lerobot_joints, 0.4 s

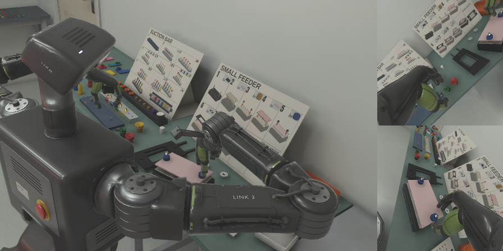R joints 91 51 -84 129 73 -63 37, 396 -85 911, 0 1 -100, 70 71 1, 41, tips 15 20 124, 24 76 125, 6 76 125, -10 40 66, -22 39 59. L joints 102 92 -83 126 93 -69 12, 378 332 967, 1 0 -100, -91 42 0, 41, tips 15 -19 124, 24 -74 125, 7 -75 125, -10 -40 66, -21 -39 60. Torso joints 319. Base. Camera -315 -624 1563, 66 56 -50, 67 -74 5
{"right_j1.pos": 90.5, "right_j2.pos": 51.4, "right_j3.pos": -84.4, "right_j4.pos": 129.5, "right_j5.pos": 72.8, "right_j6.pos": -63.2, "right_j7.pos": 37.1, "right_grip.pos": 42, "right_thumb_x.pos": 15.0, "right_thumb_y.pos": 20.1, "right_thumb_z.pos": 124.1, "right_index_x.pos": 23.6, "right_index_y.pos": 75.6, "right_index_z.pos": 125.4, "right_middle_x.pos": 5.9, "right_middle_y.pos": 75.9, "right_middle_z.pos": 125.0, "right_ring_x.pos": -9.7, "right_ring_y.pos": 40.4, "right_ring_z.pos": 65.8, "right_little_x.pos": -21.8, "right_little_y.pos": 39.1, "right_little_z.pos": 59.2, "left_j1.pos": 102.2, "left_j2.pos": 91.9, "left_j3.pos": -83.4, "left_j4.pos": 126.4, "left_j5.pos": 93.4, "left_j6.pos": -68.9, "left_j7.pos": 11.8, "left_grip.pos": 42, "left_thumb_x.pos": 15.0, "left_thumb_y.pos": -18.9, "left_thumb_z.pos": 124.0, "left_index_x.pos": 23.9, "left_index_y.pos": -74.4, "left_index_z.pos": 125.2, "left_middle_x.pos": 6.8, "left_middle_y.pos": -74.7, "left_middle_z.pos": 125.3, "left_ring_x.pos": -9.8, "left_ring_y.pos": -40.0, "left_ring_z.pos": 65.9, "left_little_x.pos": -21.5, "left_little_y.pos": -39.2, "left_little_z.pos": 59.5, "t1.pos": 319.3, "forward.pos": 0.0, "left.pos": 0.0, "turn_left.pos": 0.0}

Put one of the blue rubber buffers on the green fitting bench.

{"right_j1.pos": 87.7, "right_j2.pos": 51.5, "right_j3.pos": -85.7, "right_j4.pos": 129.8, "right_j5.pos": 68.8, "right_j6.pos": -61.6, "right_j7.pos": 37.8, "right_grip.pos": 20, "right_thumb_x.pos": 16.7, "right_thumb_y.pos": 35.9, "right_thumb_z.pos": 120.3, "right_index_x.pos": 22.9, "right_index_y.pos": 64.5, "right_index_z.pos": 123.1, "right_middle_x.pos": 5.9, "right_middle_y.pos": 66.0, "right_middle_z.pos": 122.4, "right_ring_x.pos": -10.2, "right_ring_y.pos": 40.4, "right_ring_z.pos": 64.2, "right_little_x.pos": -20.8, "right_little_y.pos": 39.1, "right_little_z.pos": 58.2, "left_j1.pos": 102.2, "left_j2.pos": 91.9, "left_j3.pos": -83.4, "left_j4.pos": 126.4, "left_j5.pos": 93.4, "left_j6.pos": -68.9, "left_j7.pos": 11.7, "left_grip.pos": 43, "left_thumb_x.pos": 15.1, "left_thumb_y.pos": -18.4, "left_thumb_z.pos": 124.0, "left_index_x.pos": 23.9, "left_index_y.pos": -74.5, "left_index_z.pos": 125.1, "left_middle_x.pos": 6.7, "left_middle_y.pos": -74.8, "left_middle_z.pos": 125.3, "left_ring_x.pos": -9.8, "left_ring_y.pos": -40.4, "left_ring_z.pos": 65.7, "left_little_x.pos": -20.8, "left_little_y.pos": -39.3, "left_little_z.pos": 58.9, "t1.pos": 319.3, "forward.pos": 0.1, "left.pos": 0.1, "turn_left.pos": 0.0}
